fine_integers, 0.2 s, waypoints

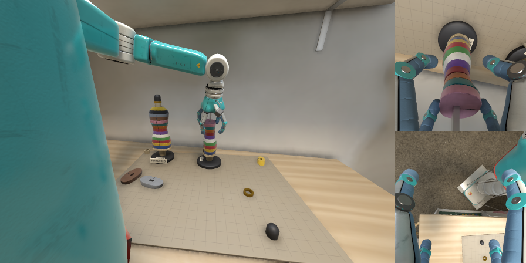R 312 -221 510, -28 -20 -94, -9 98 -19, 126, tips 0 -73 123, 72 0 123, 0 72 123, -72 0 123. L 457 463 190, 14 27 -95, -94 -26 -21, 79, tips 0 46 123, 46 0 123, 0 -47 123, -45 0 123. Base. Head 56 18. Camera 129 77 335, 54 78 -31, 82 -57 0
31191,-22142,51015,919,-28314,2848,12610,0,-7255,12322,7238,0,12328,0,7238,12328,-7240,0,12327,45690,46345,18992,-22788,16898,686,7915,0,4582,12287,4572,0,12304,0,-4673,12269,-4525,0,12291,0,0,0,9693,3183

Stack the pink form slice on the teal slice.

31194,-22123,51022,921,-28314,2849,12610,0,-7253,12323,7235,0,12329,0,7235,12329,-7235,0,12329,45697,46349,18996,-22797,16895,695,5828,0,5382,12287,5372,0,12304,0,-2272,11972,-2425,0,11991,16,0,0,9666,3195
